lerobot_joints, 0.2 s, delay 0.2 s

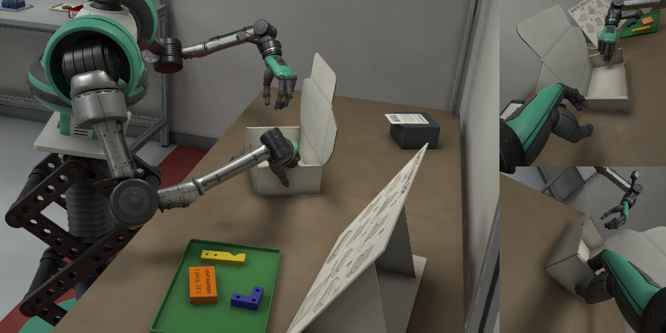R joints 22 32 -18 106 77 -71 -74, 475 -100 43, 33 25 -91, -8 97 24, 6, tips 15 35 124, 21 55 123, 5 57 124, -10 42 60, -22 40 57. L joints 31 50 -13 106 88 -81 -24, 466 215 127, -13 -20 -97, -58 81 -9, 35, tips 15 -22 124, 24 -71 126, 6 -72 125, -10 -40 67, -21 -39 60. Torso joints 240. Base. Camera 294 -1463 748, 6 90 -44, 100 -5 4
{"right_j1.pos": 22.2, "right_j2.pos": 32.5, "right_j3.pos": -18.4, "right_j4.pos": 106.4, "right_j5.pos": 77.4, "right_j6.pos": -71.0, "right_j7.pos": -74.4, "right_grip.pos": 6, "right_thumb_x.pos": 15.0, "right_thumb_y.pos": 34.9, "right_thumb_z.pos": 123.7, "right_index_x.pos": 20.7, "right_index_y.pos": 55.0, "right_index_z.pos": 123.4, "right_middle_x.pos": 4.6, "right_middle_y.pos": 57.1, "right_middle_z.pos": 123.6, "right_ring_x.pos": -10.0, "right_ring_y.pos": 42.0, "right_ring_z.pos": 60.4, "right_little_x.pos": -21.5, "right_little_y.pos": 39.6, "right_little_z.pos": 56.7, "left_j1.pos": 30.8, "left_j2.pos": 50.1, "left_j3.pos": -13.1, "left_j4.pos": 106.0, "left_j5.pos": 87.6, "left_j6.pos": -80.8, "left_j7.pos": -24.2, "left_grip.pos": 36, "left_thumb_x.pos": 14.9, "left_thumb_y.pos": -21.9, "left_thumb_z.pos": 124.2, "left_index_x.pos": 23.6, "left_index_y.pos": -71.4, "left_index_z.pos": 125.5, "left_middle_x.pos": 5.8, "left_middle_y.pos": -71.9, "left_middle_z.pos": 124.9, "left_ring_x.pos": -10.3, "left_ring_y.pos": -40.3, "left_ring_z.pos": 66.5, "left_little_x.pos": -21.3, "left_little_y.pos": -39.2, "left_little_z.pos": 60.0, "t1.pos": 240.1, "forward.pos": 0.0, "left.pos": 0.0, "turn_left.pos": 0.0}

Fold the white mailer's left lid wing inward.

{"right_j1.pos": 22.3, "right_j2.pos": 31.5, "right_j3.pos": -19.8, "right_j4.pos": 103.9, "right_j5.pos": 77.0, "right_j6.pos": -70.9, "right_j7.pos": -75.4, "right_grip.pos": 0, "right_thumb_x.pos": 16.9, "right_thumb_y.pos": 44.9, "right_thumb_z.pos": 120.9, "right_index_x.pos": 21.1, "right_index_y.pos": 51.5, "right_index_z.pos": 121.8, "right_middle_x.pos": 4.1, "right_middle_y.pos": 55.8, "right_middle_z.pos": 123.2, "right_ring_x.pos": -10.1, "right_ring_y.pos": 41.0, "right_ring_z.pos": 62.6, "right_little_x.pos": -21.2, "right_little_y.pos": 39.7, "right_little_z.pos": 56.7, "left_j1.pos": 26.1, "left_j2.pos": 49.5, "left_j3.pos": -6.1, "left_j4.pos": 97.0, "left_j5.pos": 91.5, "left_j6.pos": -75.9, "left_j7.pos": -3.1, "left_grip.pos": 36, "left_thumb_x.pos": 15.0, "left_thumb_y.pos": -21.9, "left_thumb_z.pos": 124.3, "left_index_x.pos": 23.6, "left_index_y.pos": -70.9, "left_index_z.pos": 125.0, "left_middle_x.pos": 5.8, "left_middle_y.pos": -71.2, "left_middle_z.pos": 125.0, "left_ring_x.pos": -10.4, "left_ring_y.pos": -40.5, "left_ring_z.pos": 66.3, "left_little_x.pos": -20.6, "left_little_y.pos": -39.2, "left_little_z.pos": 59.1, "t1.pos": 239.2, "forward.pos": 0.0, "left.pos": 0.0, "turn_left.pos": 0.0}
